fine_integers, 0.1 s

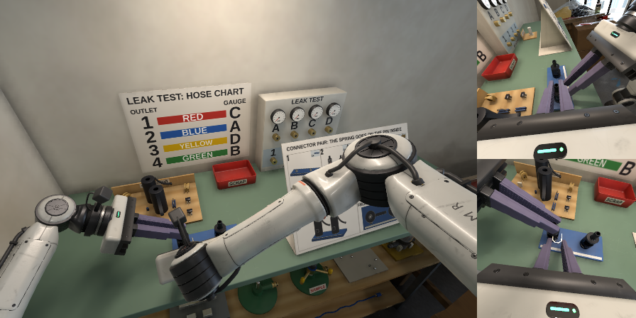R 512 20 46, 67 9 -74, 13 -99 0, 24. L 544 40 83, 5 -86 -52, -100 -5 -1, 12. Base. Camera 156 -20 552, 80 -19 -56, -23 -97 0
51187,2035,4561,-28816,-1824,-11099,2439,54394,3967,8260,16414,-15671,9334,1191,0,0,0

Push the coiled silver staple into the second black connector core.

51403,2093,4561,-28852,-1700,-11113,1819,54387,3957,8257,16411,-15669,9322,760,0,5,2
